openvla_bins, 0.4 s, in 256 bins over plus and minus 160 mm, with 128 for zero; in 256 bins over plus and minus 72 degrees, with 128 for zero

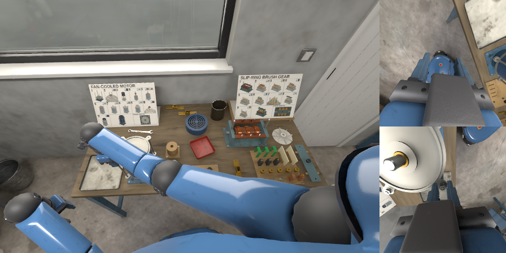R -336 158 752, 0 61 79, 13 79 -60, 21. L -498 342 656, -14 52 84, 58 -64 49, 58. Base. Head -13 53. Camera 953, 0 -60 -80

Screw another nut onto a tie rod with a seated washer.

128 128 128 128 74 57 58 128 128 128 128 128 128 156 128 128 128 128 128
